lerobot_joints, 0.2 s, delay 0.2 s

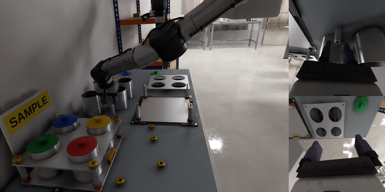R joints -42 119 15 137 82 -54 64, 331 -338 325, 0 0 -100, 0 -100 0, 94. L joints 56 14 -80 46 85 -62 106, 607 97 81, -5 -34 -94, 99 -15 0, 34. Torso joints 537. Base. Camera 421 908 471, 3 -91 -42, -100 0 -5
{"right_j1.pos": -42.3, "right_j2.pos": 119.1, "right_j3.pos": 14.9, "right_j4.pos": 137.0, "right_j5.pos": 82.3, "right_j6.pos": -53.6, "right_j7.pos": 64.2, "right_grip.pos": 100, "left_j1.pos": 56.4, "left_j2.pos": 14.3, "left_j3.pos": -79.8, "left_j4.pos": 46.2, "left_j5.pos": 85.5, "left_j6.pos": -61.7, "left_j7.pos": 106.4, "left_grip.pos": 36, "t1.pos": 537.0, "forward.pos": 0.0, "left.pos": 0.0, "turn_left.pos": 0.0}

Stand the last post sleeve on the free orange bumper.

{"right_j1.pos": -42.3, "right_j2.pos": 119.2, "right_j3.pos": 14.9, "right_j4.pos": 137.0, "right_j5.pos": 82.2, "right_j6.pos": -53.6, "right_j7.pos": 64.2, "right_grip.pos": 100, "left_j1.pos": 54.1, "left_j2.pos": 8.8, "left_j3.pos": -78.1, "left_j4.pos": 34.1, "left_j5.pos": 86.3, "left_j6.pos": -59.5, "left_j7.pos": 98.3, "left_grip.pos": 36, "t1.pos": 537.1, "forward.pos": 0.0, "left.pos": 0.0, "turn_left.pos": 0.0}
